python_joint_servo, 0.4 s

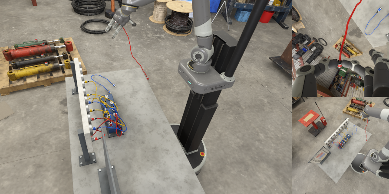R joints 54 12 21 108 -73 53 -53, 465 -471 1369, 6 -70 -71, 75 50 -43, 8, tips 0 -18 158, 30 95 176, 0 13 161, -30 94 176. Torso joints 969. Base. Camera 836 868 1989, -32 -65 -69, -93 37 8
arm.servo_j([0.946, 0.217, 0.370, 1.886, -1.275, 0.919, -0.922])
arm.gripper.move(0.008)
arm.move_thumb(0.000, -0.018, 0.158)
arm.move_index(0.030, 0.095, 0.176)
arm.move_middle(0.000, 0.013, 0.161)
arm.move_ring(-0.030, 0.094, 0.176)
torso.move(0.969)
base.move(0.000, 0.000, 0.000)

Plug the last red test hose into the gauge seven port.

arm.servo_j([0.724, 0.376, 0.341, 2.033, -1.769, 0.988, -0.674])
arm.gripper.move(0.000)
arm.move_thumb(0.000, 0.001, 0.145)
arm.move_index(0.030, 0.094, 0.177)
arm.move_middle(0.000, -0.016, 0.141)
